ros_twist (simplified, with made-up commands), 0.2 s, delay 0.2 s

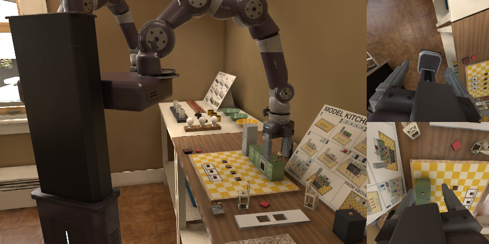R 222 -554 121, 1 -1 -100, -66 75 -1, 70. L 452 99 255, 0 0 -100, 0 -100 0, 94. Base. Camera -684 -540 493, 90 33 -28, 34 -94 -2

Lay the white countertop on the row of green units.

right_twist: {linear: {x: -0.194, y: 0.000, z: -0.001}, angular: {x: 0.04, y: -0.02, z: 1.26}}
right_gripper: {position: 0.070}
left_twist: {linear: {x: 0.000, y: 0.000, z: 0.000}, angular: {x: 0.00, y: 0.00, z: 0.00}}
left_gripper: {position: 0.094}
cmd_vel: {linear: {x: 0.000, y: 0.000}, angular: {z: 0.00}}
